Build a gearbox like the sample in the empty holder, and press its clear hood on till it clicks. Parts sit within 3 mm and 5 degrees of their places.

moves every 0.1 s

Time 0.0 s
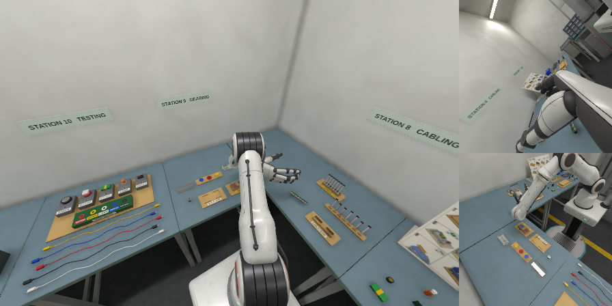C540 R582648406595499530530496405137t521485675i530648677m506649678r482650673l460647646e515578351

R500499499
Ri499500500m500497500
Ri497500500m500473498r500485502l500497502
Ri494500500m501438479r501441491l502469509
Ri493500499m502423446r502416458l509424494
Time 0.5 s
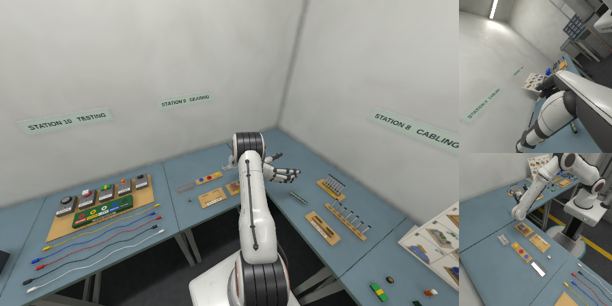C540 R582648406595499530530496405127t521485675i527648677m506617674r482626674l461638650e515578351

Rm503445439r503430424l510414454
Rm502477457r502469435l506445436
Rr501494470l501486452
Rm500499491r501500497l499501478
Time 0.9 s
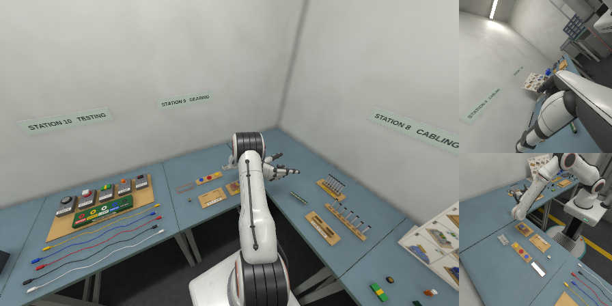C540 R581648406595499530530496405097t521484675i522643678m509562612r485557598l469554594e514578351

Ri499501500m500500493r501500496l501502491
R498500499500499501500t500506501i500496500m500500495
R495501501500497502500t500511501i500490500
R490503504499494503500t500513501i500488500
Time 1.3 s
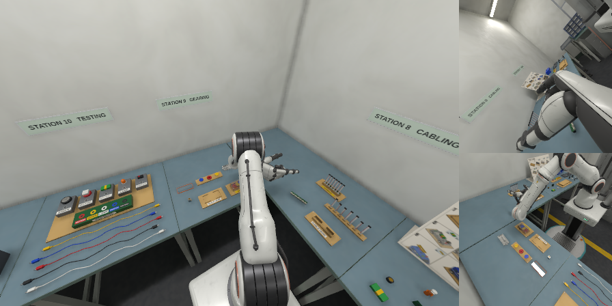C540 R581648406595500531531496405092t522488676i522640678m509562605r486557595l470556585e514577350

R485505506498491504500t500513500i500489500
R480507507498489506500t500512500i500488500
R477508510497486508500t500512500i500488500
R475508512496485508500t500513500i500489500
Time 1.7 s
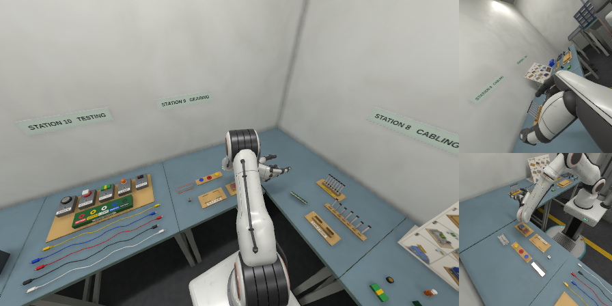C540 R572652412588509547547496412064t522507677i522622678m509562605r486557594l470556585e509573347

R474509512495484508500t500512500i500488500
R474510512494484508500t500511500i500488500
R475509512494484508500t500510500i500490500
R475510513494484508500t500510500
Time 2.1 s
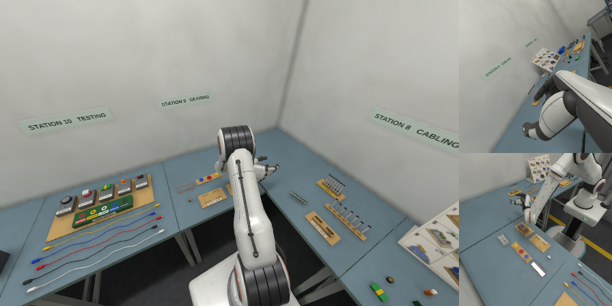C540 R560657419573522565567496426043t522521677i522608678m509562605r486557594l470556585e504567342

R475509512494484507500t500504500i500493499r500500499l500500499
R476509513493484507500t501520496i502477495m500500496r500500496l500500497
R475510513492484506500t500502500i499500500m500500501r499500500l500500501
R475510514492484506500i499507501m500500501l500500501
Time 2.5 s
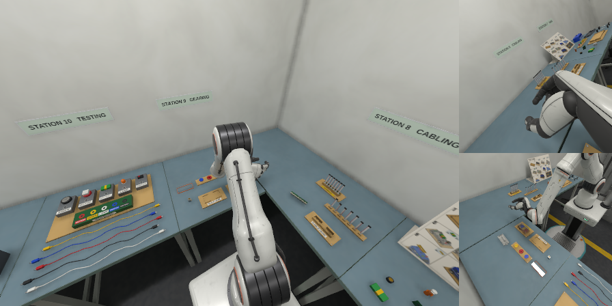C540 R550662425556533576581496441021t522534675i523592676m509562603r486557592l470556583e501562337

R476510514492484506500r500500502
R476509514492483505500
R476509514492483504500
R476509514491484504500
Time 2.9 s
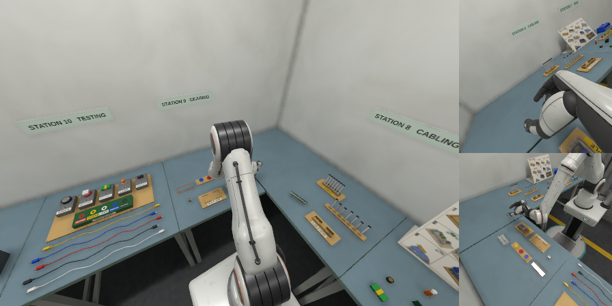C540 R536668433532547582594496466034t522528677i521605678m509562605r486557594l469556584e501559334

R477509515491484503500
R476510516491484503500
R477510515491484502500
R476509516491483502500
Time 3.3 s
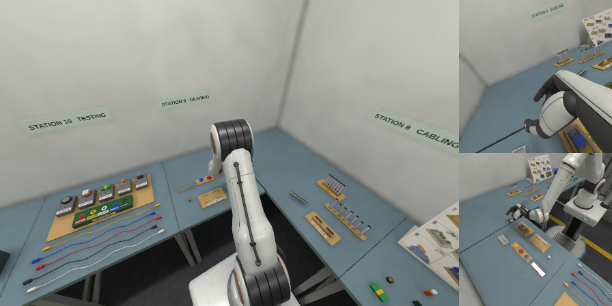C540 R524674440511559580599496489034t522528677i521605678m509562605r486557594l469556584e501557332

R476509516491483501500
R477509516491484501500
R477510517491484500500
R477509517492484500500
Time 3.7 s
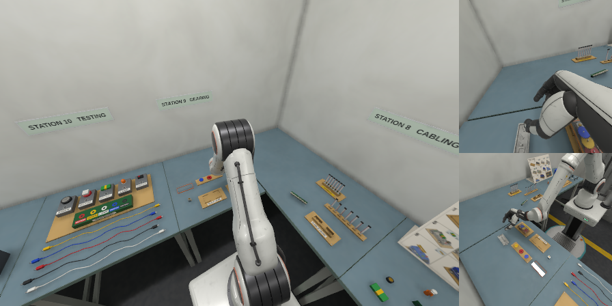C540 R512679447492570571599497514034t522528677i521605678m509562605r486557594l469556584e502558333

R478508516492485499500
R480507514493487499500
R484506511495490499500
R489504508496493499500
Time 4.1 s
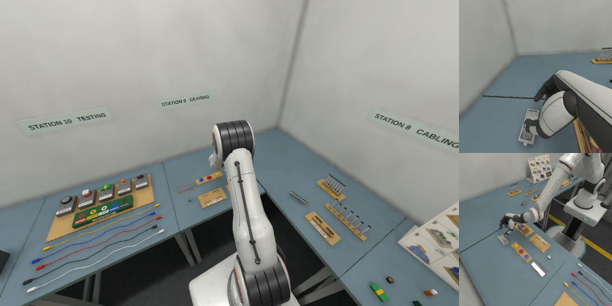C540 R502683452481577561595497533034t522528677i521605678m509562605r486557594l469556584e502560335

R494502505498495500500
R497501503499497500500
R498500502499498500500
R499499501
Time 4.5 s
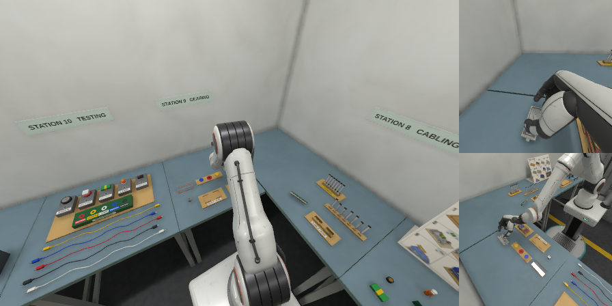C540 R499684454479579558593497538034t522528677i521605678m509562605r486557594l469556584e502560336

hold
hold
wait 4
R501498498
hold
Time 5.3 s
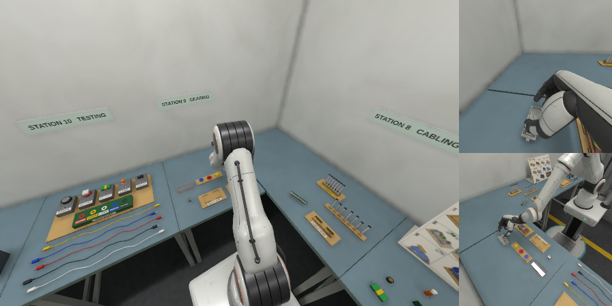C540 R500684454479579558592497538034t522528677i521605678m509562605r486557594l469556584e502560335

hold
R500499500
hold
R500500499501500500500
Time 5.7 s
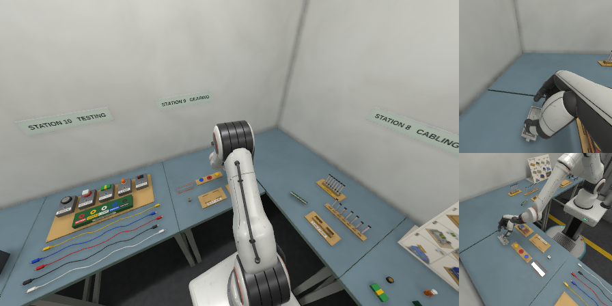C540 R500684454479579558593497538034t522528677i521605678m509562605r486557594l469556584e502560335

R500502499502500501500
R500505498504500502500
R501507499506500502500
R501510499507500502500
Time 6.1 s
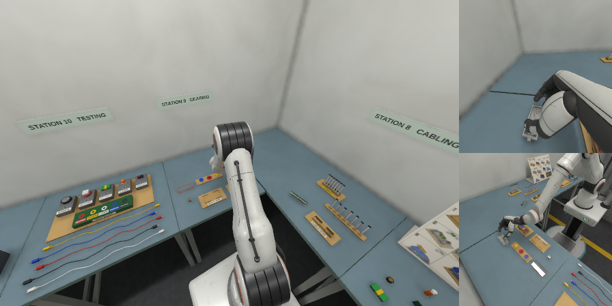C540 R499686454477575562593497538034t522528677i521605678m509562605r486557594l469556584e502562337

R500511498508500503500
R500512498508499503500
R499510499507499503500
R500508499505500503500
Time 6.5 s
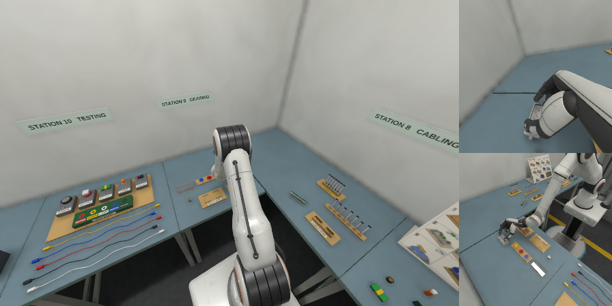C540 R499691454473567569592497538034t522528677i521605678m509562605r486557594l469556584e501566341

R500506498503500502500
R500504498
R500503499501500500500
hold
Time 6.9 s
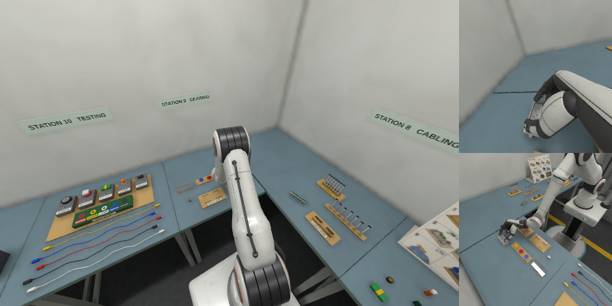C540 R499693454472564571592497538034t522528677i521605678m509562605r486557594l469556584e501568342

hold
hold
hold
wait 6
R504504501t500502500
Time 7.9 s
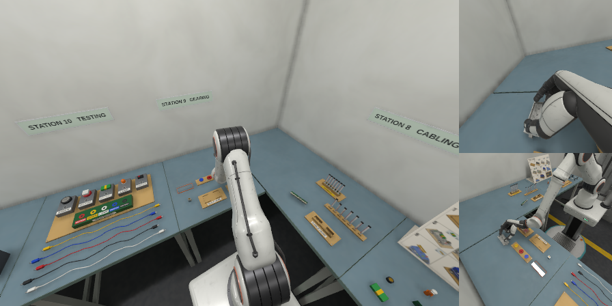C540 R499693454472564571592497538034t522528677i521605678m509562605r486557594l469556584e501568342

R508508502t500505500i500497500m500500498r500501498l501500498
R507511501t500503500i500499500m500500501r499500500l501500500
R503510500t500502500i500498500m500500501
R501507500t500503500i500497500m500500498r500500498l500500498
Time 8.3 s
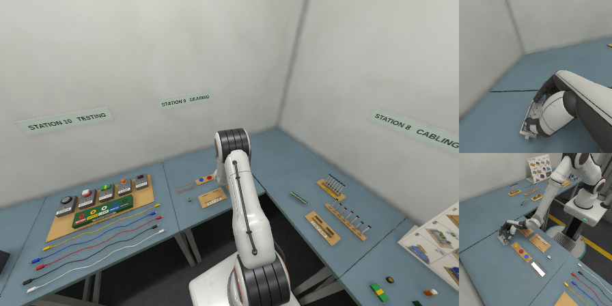C540 R501698455472564571592497538030t522532677i522603678m509561605r485557594l470556584e502572345

R501503499t500501500i500499500m500501500r501500500l500500501
R500501499t500499500i500499500r500500501l500500501
Rm500500502
R500499499m500500501
Rt500503500i500498500
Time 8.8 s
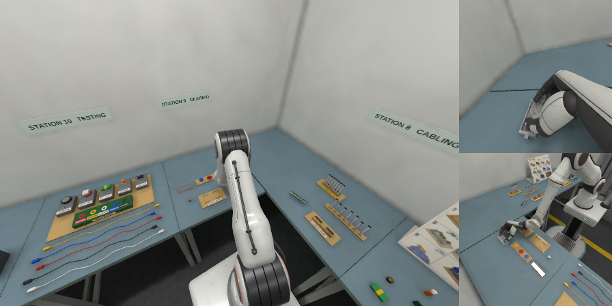C540 R501699455472564571592497538030t522531677i522602678m509562605r486557594l469556585e501573346

Rt500505500i500496500
hold
Rt499504500i499496500
Rt499504500i499496500
Rt500499500i499500500
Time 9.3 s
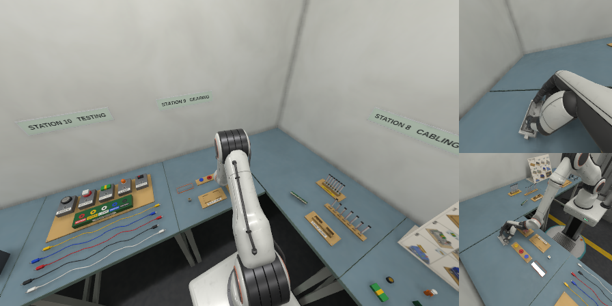C540 R501699455472564571592497538023t521536677i521599678m509562605r486557594l469556585e501573346

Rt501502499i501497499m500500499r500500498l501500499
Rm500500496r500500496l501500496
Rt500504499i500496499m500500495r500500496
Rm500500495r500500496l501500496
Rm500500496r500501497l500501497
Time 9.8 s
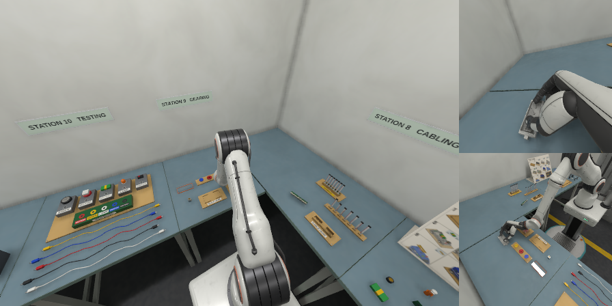C540 R501699455472564571592497538022t521537676i521598678m509562600r486557590l470556581e501573346

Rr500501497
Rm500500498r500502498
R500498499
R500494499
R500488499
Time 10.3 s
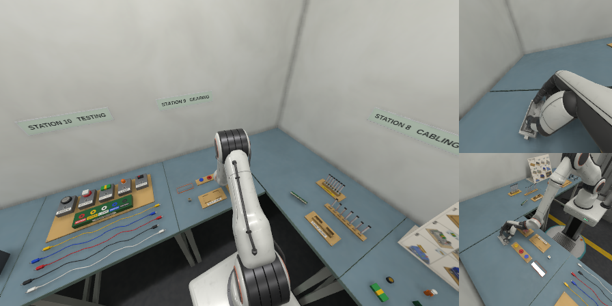C540 R501698455472564571592497538022t521537676i521598678m509562597r486558587l469557579e501572345

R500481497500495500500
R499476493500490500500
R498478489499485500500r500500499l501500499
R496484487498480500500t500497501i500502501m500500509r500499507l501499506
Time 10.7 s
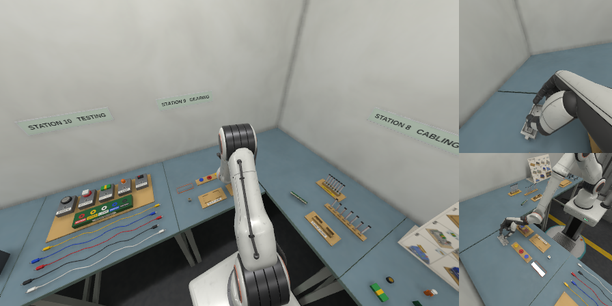C540 R500690453464565567587497550018t522540676i521596677m509562597r486558587l469557578e506564340

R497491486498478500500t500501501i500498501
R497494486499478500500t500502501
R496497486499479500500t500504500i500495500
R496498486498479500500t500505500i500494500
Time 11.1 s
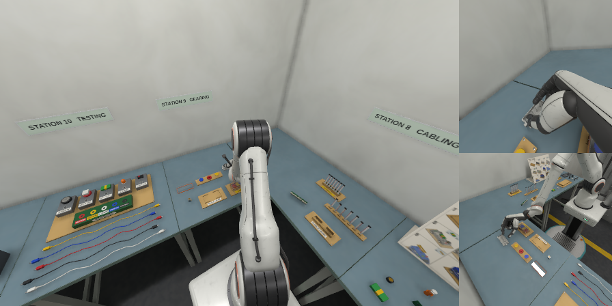C540 R497687446446567552567497574016t522541677i522594678m509562605r486557594l470556584e515559337

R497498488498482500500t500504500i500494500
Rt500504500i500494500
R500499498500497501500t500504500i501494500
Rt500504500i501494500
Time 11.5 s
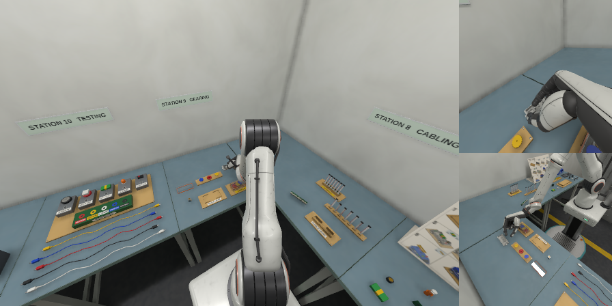C540 R496687443439567541555498584007t522546677i522587678m509562606r486557594l470556585e519558336

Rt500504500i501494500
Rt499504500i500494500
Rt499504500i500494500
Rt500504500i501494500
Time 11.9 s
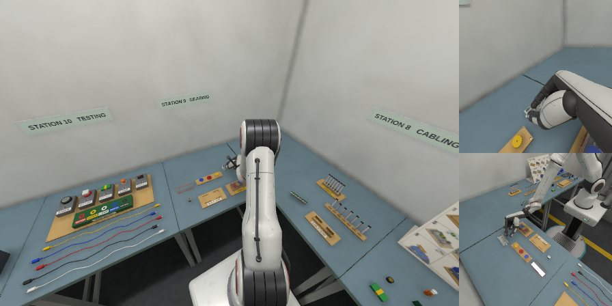C540 R496687443438567541555499584000t521551677i523580679m509562606r486557594l470556585e520559336

Rt500502500
R500499500500502500500t500494500i499508499
R501500501500504500500t500488500i498515499
R501501503500507499500t500484500i498520500
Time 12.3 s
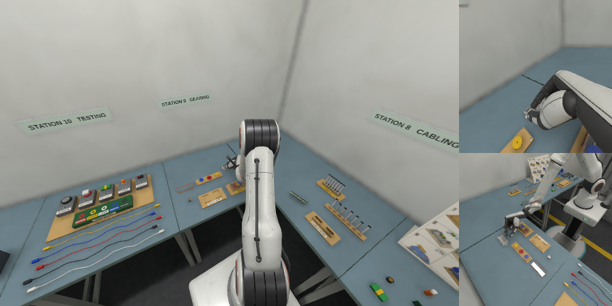C540 R496687444440567543557499582004t521547677i523583678m509562606r486557594l470556585e519559336

R501502504500509499500t500483500i499520500
R500502506501512500500t500485500i499515500
R501504508501515500500t500491500
R501505509501517499500
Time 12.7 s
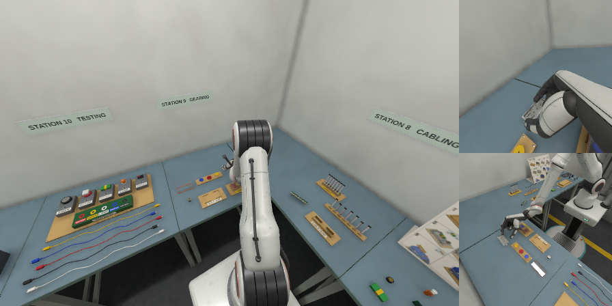C540 R497688447446567551568498573031t521530677i521603678m509562606r486557594l470556585e514560338

R501505510501518499500i500501500
R501505510500517499500
R501505509500516499500
R501504508501514498500
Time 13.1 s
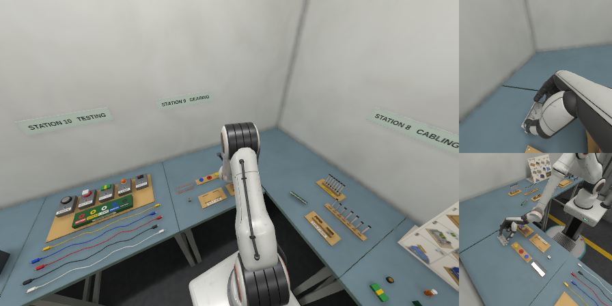C540 R498691452463567564585498552034t521528677i521605678m509562606r486557594l470556585e506564340

R500504506501512499500
R500504504500509499500
R500503502500506499500
R500502502500503500500
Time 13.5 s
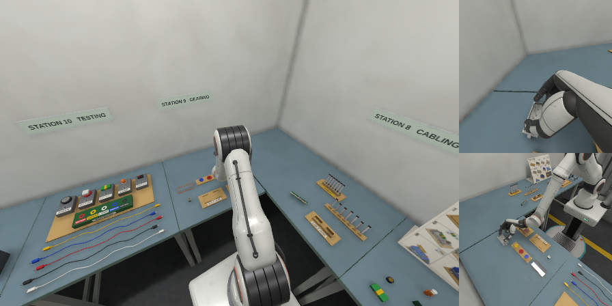C540 R499693455473567569592496540034t521528677i521605678m509562606r486557594l470556585e501568342

R501502501500502500500
R501500500
hold
hold
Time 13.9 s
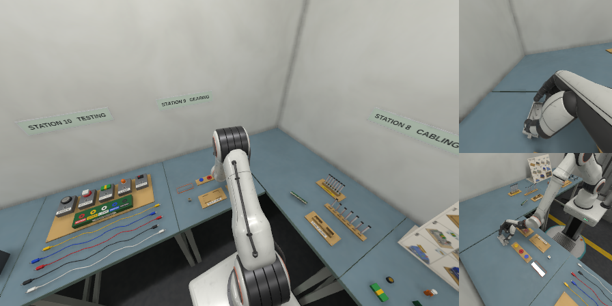C540 R499694455474567569592496538034t521528677i521605678m509562606r486557594l470556585e501568342

hold
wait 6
R504504501t500502500i500499500
R507508503t500505500i500496500m500500497r500500498l500500498
R506510502500500501500t500503500i500498500m499500500r500499500l500499500
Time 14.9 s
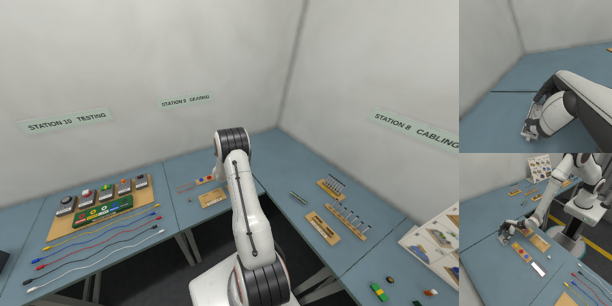C540 R500696456474567569592496538032t521530677i521604678m509562605r486557593l470556584e501570344

R503509500t500503500i500498500m499500500l500499500
R501507499t500499500r500500501l500500501
R501504499
hold
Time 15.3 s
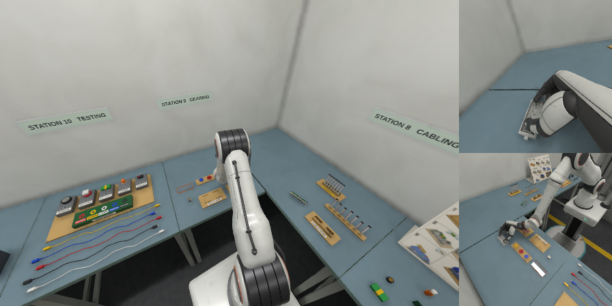C540 R501699456473567569592497538030t521531677i522602678m508562605r486557593l469555584e501572345

hold
R500499499t500503500i500498500
Rt500505500i499496500
Rt500505500i499495500
Rt500505500i500495500
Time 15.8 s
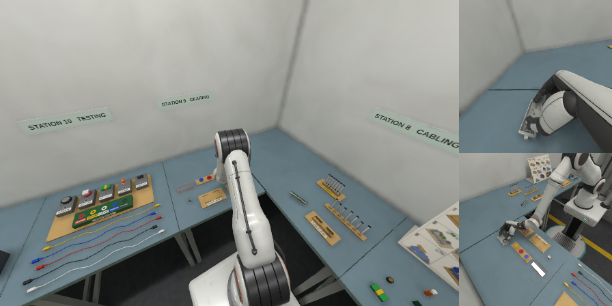C540 R501699456473567569592497538025t521535677i521600678m508561605r486557593l469555585e501572345

Rt500505500i500495500
Rt500500499i500498500
Rt500503499i500495499m500500498r500500498l501500498
Rm500500496r500500496l501501496
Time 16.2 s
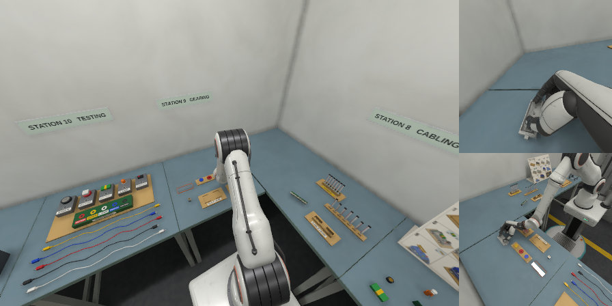C540 R501699456473567569592497538022t521536676i521598678m509561604r486557592l470555583e501572345

Rt500504500m501500496r500500496
Rm500500496r500500496l500501497
Rt501505499m500500496r500501497l500501497
Rm500501497
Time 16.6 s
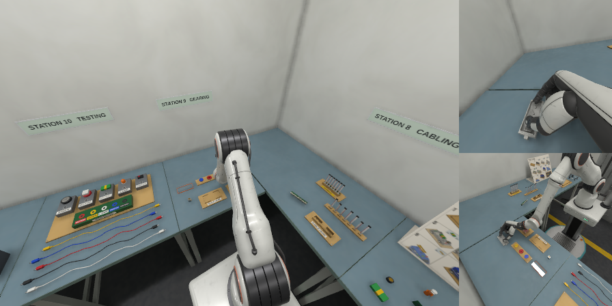C540 R501699456473567569592497538022t521537677i521597678m509562598r486558587l470557579e501572345

hold
R500498499
R500494499
R500488499
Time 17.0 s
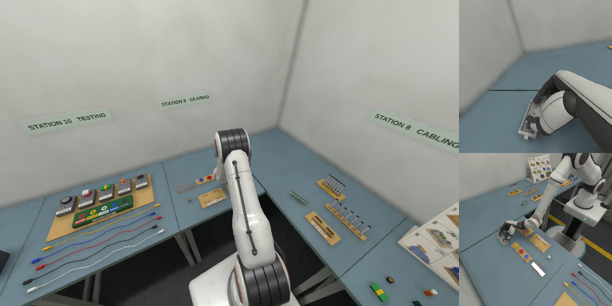C540 R501698456473567569592497538022t521537676i521598678m509562597r486558587l470557578e501572345

R499481497499496500500
R499476493499490500500
R499479490499485500500
R497485487499481500500
